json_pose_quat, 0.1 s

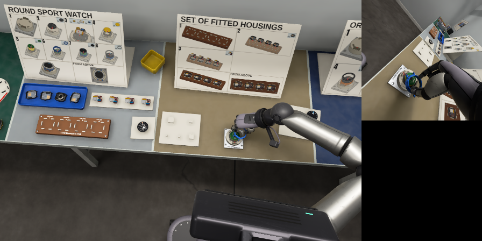R 444 -105 70, -1 0 -100, 23 97 0, 16, tips 12 20 104, 12 59 105, 5 38 53, -9 36 47. Base. Camera 65 110 1165, 36 0 -93, -3 -100 -1
{"arm": {"position": [0.444, -0.105, 0.070], "rotation": [0.003, -0.116, -0.993, 0.001], "gripper": 0.016, "thumb": [0.012, 0.020, 0.104], "index": [0.012, 0.059, 0.105], "middle": [0.005, 0.038, 0.053], "ring": [-0.009, 0.036, 0.047]}, "base": [0.000, 0.000, 0.000]}

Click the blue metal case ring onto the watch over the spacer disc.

{"arm": {"position": [0.442, -0.094, 0.068], "rotation": [-0.001, 0.006, -1.000, -0.004], "gripper": 0.001, "thumb": [0.014, 0.032, 0.102], "index": [0.014, 0.046, 0.102], "middle": [0.006, 0.037, 0.053]}}
